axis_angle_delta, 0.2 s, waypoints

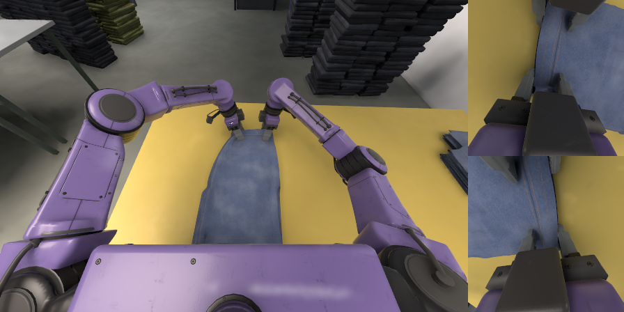R 578 -140 797, -11 10 -99, 99 -1 -11, 46. L 580 -31 799, -10 -38 -92, -99 1 10, 46. Base. Head 0 58. Camera 119 0 1343, 53 0 -85, 0 -100 0

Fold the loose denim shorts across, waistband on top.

right position: -0.5 0.0 -0.2; rotation: 0.00 1.00 0.00 1.5; gripper: 3.8
left position: -0.6 -0.1 -0.3; rotation: 0.00 1.00 0.00 1.5; gripper: 3.6
base: 0.0 0.0 0.0
head: 0.0 -0.2
